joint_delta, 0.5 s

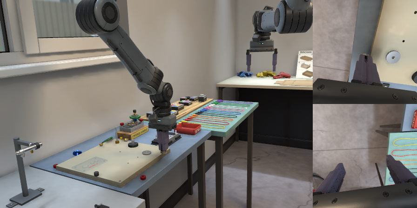R joints 16 -5 -17 81 -1 -98 19, 507 -95 1099, 0 0 -100, 0 100 0, 94. L joints -37 8 -13 88 4 -50 5, 104 216 854, -1 1 -100, 13 99 1, 5. Torso joints 763. Base. Camera -828 -188 1239, 89 40 -21, 40 -91 -6

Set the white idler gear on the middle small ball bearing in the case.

L579487584540404381503496 B500500500
